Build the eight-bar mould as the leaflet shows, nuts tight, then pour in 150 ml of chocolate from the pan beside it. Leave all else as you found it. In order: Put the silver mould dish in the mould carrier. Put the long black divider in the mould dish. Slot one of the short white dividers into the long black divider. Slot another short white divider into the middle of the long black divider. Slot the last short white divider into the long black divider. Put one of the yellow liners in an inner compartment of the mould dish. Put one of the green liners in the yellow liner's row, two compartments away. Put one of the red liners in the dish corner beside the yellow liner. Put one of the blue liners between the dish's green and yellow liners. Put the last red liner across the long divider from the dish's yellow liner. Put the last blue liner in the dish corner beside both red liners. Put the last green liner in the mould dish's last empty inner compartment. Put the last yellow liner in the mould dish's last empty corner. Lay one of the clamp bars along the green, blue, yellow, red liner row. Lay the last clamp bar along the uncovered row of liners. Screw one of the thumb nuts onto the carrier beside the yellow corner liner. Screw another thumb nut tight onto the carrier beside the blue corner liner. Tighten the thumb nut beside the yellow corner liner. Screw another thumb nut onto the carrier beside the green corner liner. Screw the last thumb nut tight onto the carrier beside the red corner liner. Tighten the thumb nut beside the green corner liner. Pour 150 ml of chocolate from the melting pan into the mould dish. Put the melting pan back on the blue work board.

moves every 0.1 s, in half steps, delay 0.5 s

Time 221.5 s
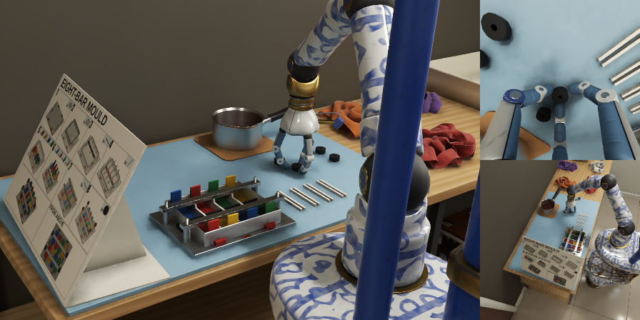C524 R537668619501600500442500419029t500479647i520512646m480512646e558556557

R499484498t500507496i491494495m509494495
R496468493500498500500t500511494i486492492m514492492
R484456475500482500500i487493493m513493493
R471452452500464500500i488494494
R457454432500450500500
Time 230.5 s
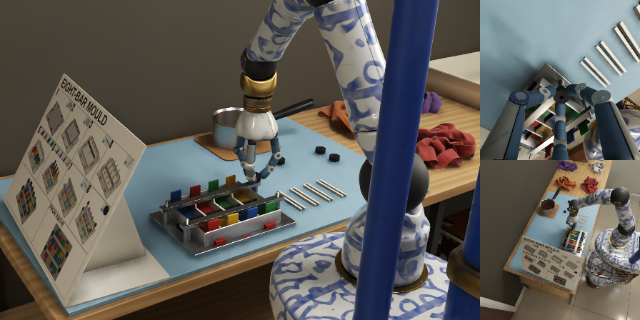C524 R510654577501600500573499432021t500484646i517510646m483510647e534541518

R499498498500486500500t500498500i502501500m499501500
R501500497500478500500t500498500i502501500m498501500
R502500499500458500500t500493500i505503500m495503500
R502500499500438500500t500492500i505503500
R502500499499414498500
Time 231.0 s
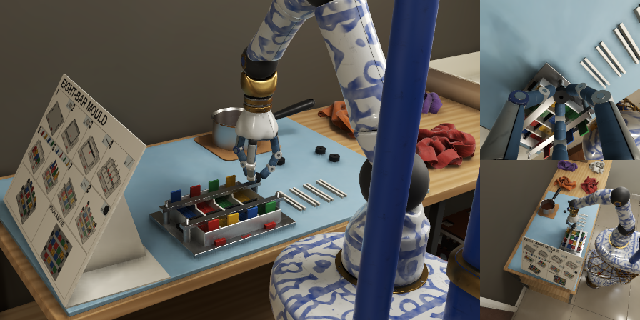C524 R510654577501600500575500434024t500483647i518510647m481511647e534541518

R501500497499394498500
R500500500497386499500
R503498501498386501500t500499500
R500498500500386500500
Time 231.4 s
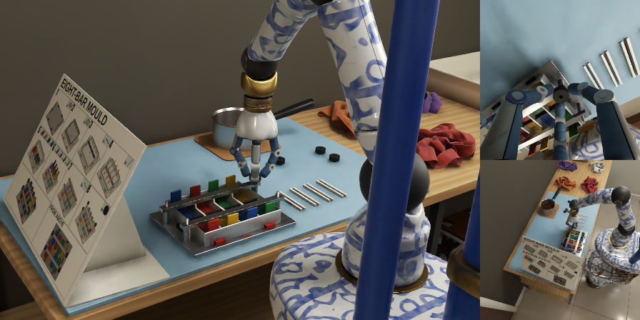C524 R510654577500600501592500460034t500477647i522513647m478513647e536540519

R500500500500386500500
R500500500499386498500
R501500502499386498500
R500498500500386500500
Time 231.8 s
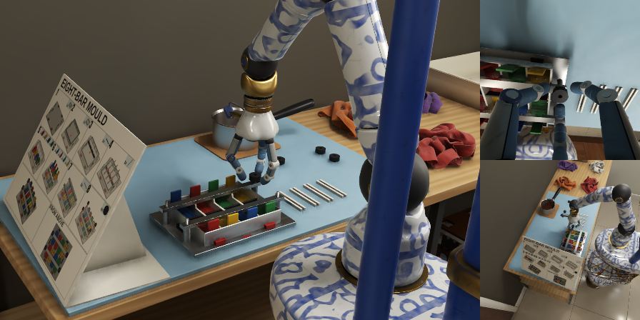C524 R511654577500600500591500541039t500473647i524514647m476514647e539539521

R500500500500386500500
R500500500499386498500
R500500500499384498500
R500500500499386498500
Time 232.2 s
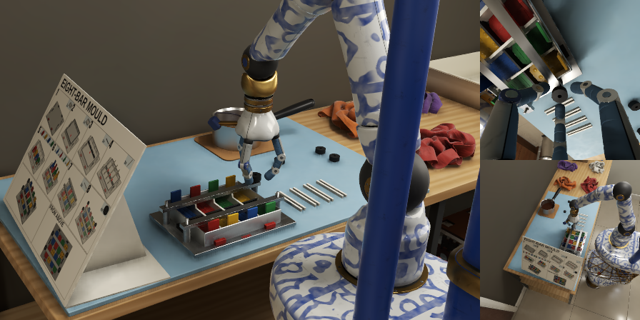C524 R511654577501600500527500596039t500473647i524514647m476514647e542539523

R500498500499386498500
R500498500499386498500
R501500502499384498500
R500500500499384498500
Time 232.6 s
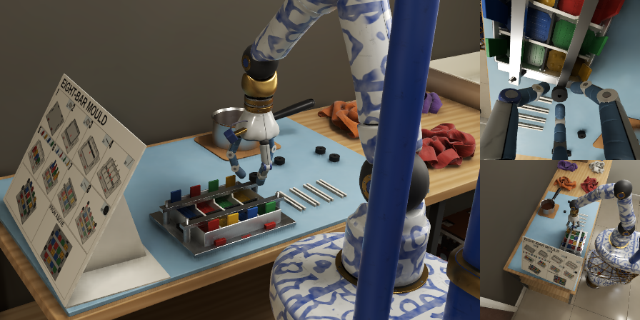C524 R511654577500600500444500583039t500473647i524514647m476514647e545539525

R500500500499384498500
R500500500499386498500
R500500500497386499500
R500500500497386499500
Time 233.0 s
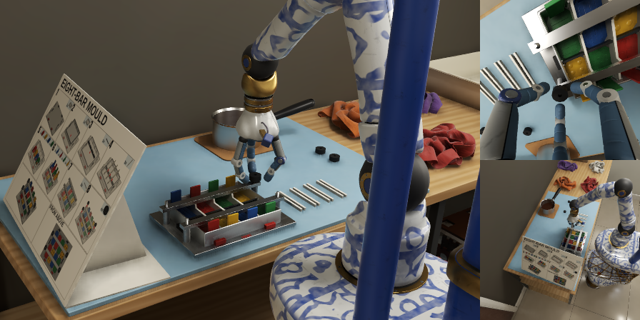C524 R511654577501600500401501510039t500473647i524514647m476514647e548539527

R502500499500388500500
R502500499500386500500
R500498500500390500500
R499500503500406500500
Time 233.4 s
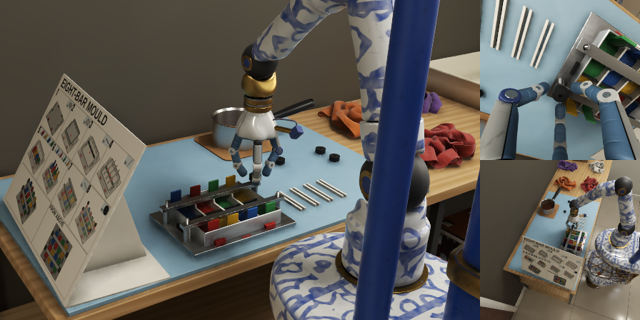C524 R511654577501600500429500430039t500473647i524514647m476514647e550539529

R500500500499430498500
R500500500500462500500
R500500500500488500500
hold
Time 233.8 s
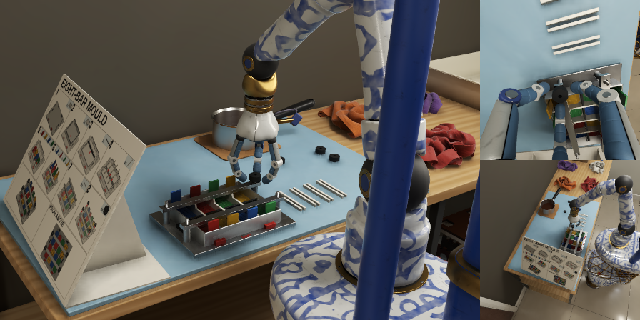C524 R511654577500600500506500400039t500473647i524514647m476514647e553539531

hold
Rt500506500i496497500m505497500
R502498499500502500500
Rt500506500i495497500m505497500
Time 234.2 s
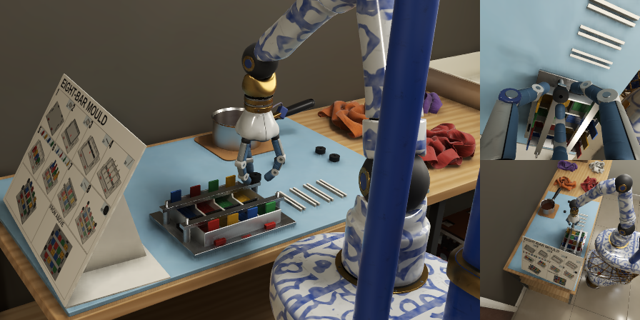C524 R511654577500600500539500408039t500473647i524514647m476514647e554540532

R500500500500502500500t500506500i495497500m505497500
Rt500506500i495497500m505497500
R500500500500502500500t500506500i495497500m503498500
R500500500500504500500t500500499i497499500m501499499
R500500500500506500500t500505497i494497497m507495496
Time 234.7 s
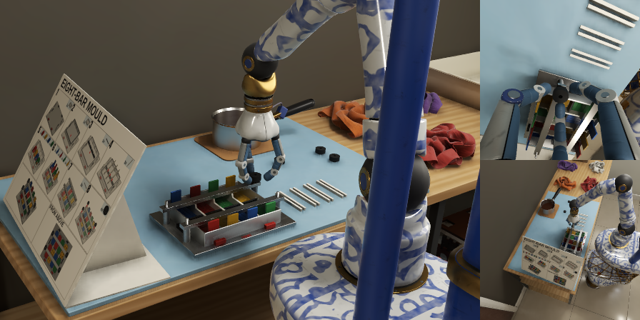C524 R511654577501600500538500408030t500478647i521512647m480512647e554540532

R500500500500518500500t500509495i490494494m512492493
R500500500500534500500m512493494
R500498500501554502500i490495495m511493495
R500498500501576502500
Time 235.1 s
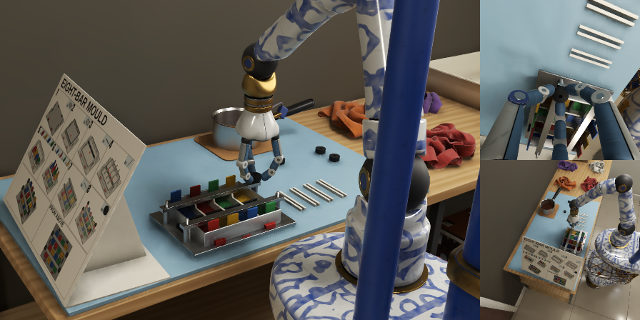C524 R511654577501600500537500407023t500482648i517510647m482511648e554540532

R500498500500596500500i489495494
R500498500500610500500t500510496i487494494m511492494
R500498500501616502500t500511495i486494493m512491493
R500498500501616502500t500512495i485493493m513491493
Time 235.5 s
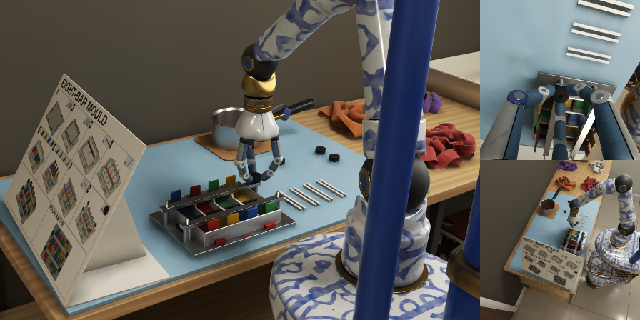C524 R511654577501600500518500402021t500482646i517509647m484510646e554540531

R500498500500618500500
R500498500500618500500
R497498499501618502500
R498498501501618502500
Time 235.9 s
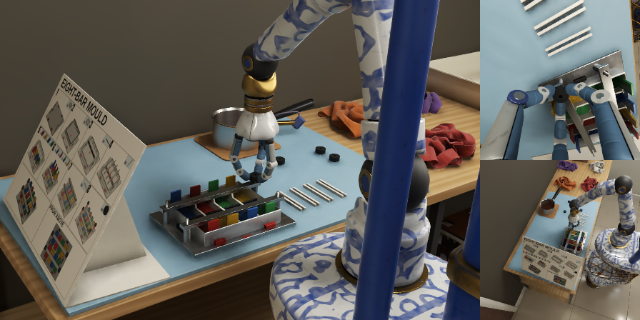C524 R511654577500600500446500416021t500482646i517508646m484510647e551539529

R498498501501616502500
R498498501500616500500
R498498501500616500500
R498498501503616501500
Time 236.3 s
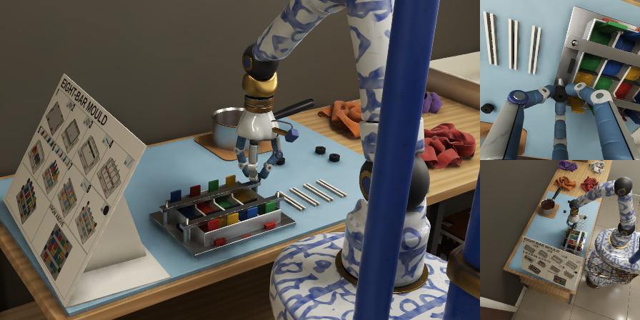C524 R511655577500600500401500490020t500483647i517508646m484510646e548539527

R498498501503618501500
R498498501501618502500
R499498503501616502500
R499498503501618502500
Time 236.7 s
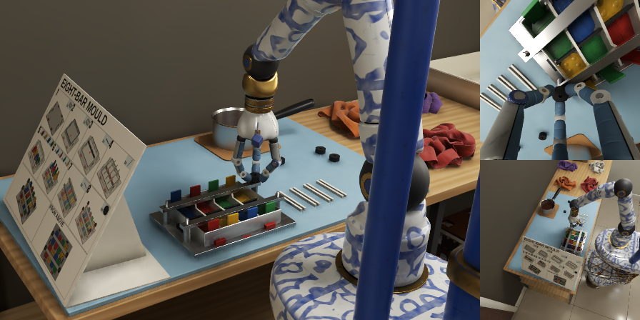C524 R511655577501600499430501571020t500482647i517508646m484509647e545539525

R499498503501618502500
R501498502501618502500
R501498502502618499500
R501498502502616499500
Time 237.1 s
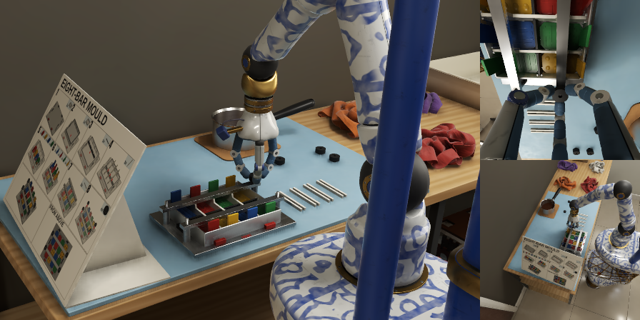C524 R511655577501600500511500599020t500482647i516508646m484509647e543539524

R500498500500618500500
R500498500501618502500e478504485
R500498500500618500500
R500498500500614500500
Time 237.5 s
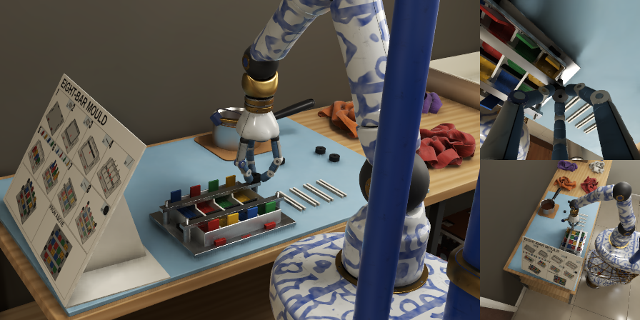C524 R511655577500600500584500554020t500482647i516508647m484509647e540539522

R500498500502594499500
R502498499502570499500
R502498499500538500500
R502498499500512500500
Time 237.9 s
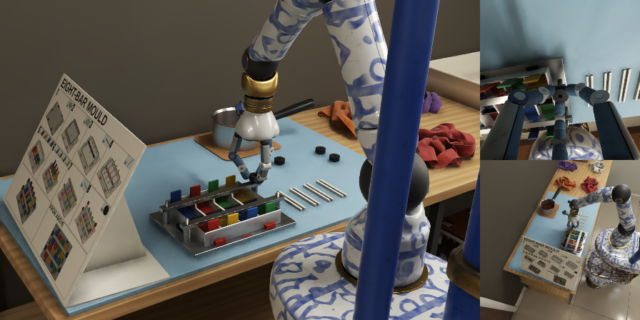C524 R511655577500600500595500468020t500483647i516509647m484509647e535540519

Rt500510495i486494493m511492494
Rt500512495i485493492m513491493
Rt500509496i489495494m510494495
Rt500503499i496498499m504498499
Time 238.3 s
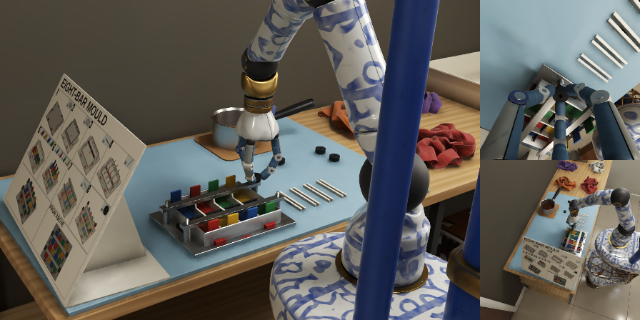C524 R511655577500600500557500418020t500483647i516509647m484509647e533541517

R500500500500498500500t500499500i501500500m500501500
R500500500500496500500t500499500i501501500m499501500
R500502500500492500500t500498500i502501500m499501500
R500502500500486500500t500498500i502501500m498501500
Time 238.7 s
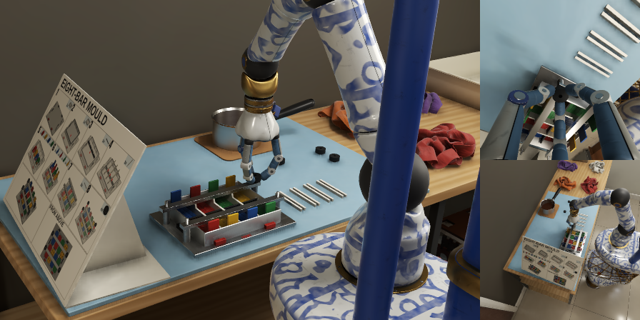C524 R511655577500600500555500417020t500482647i516509647m484509647e533541517

R500500500500476500500t500494500i505503500m495503500
R500500500500458500500t500493499i505504499m494504499
R500500500499438498500m496503499
R500500500499416498500t500497500i502502500
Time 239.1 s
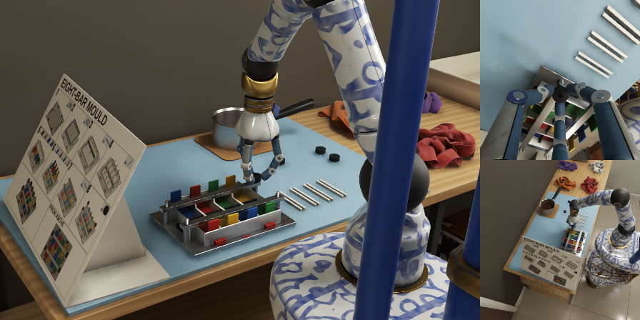C524 R511655577500600500558500419025t500480647i518510647m482510647e533541517

R500498500500398500500
R503498501500392500500
R503500501500390500500
R500500500499390498500
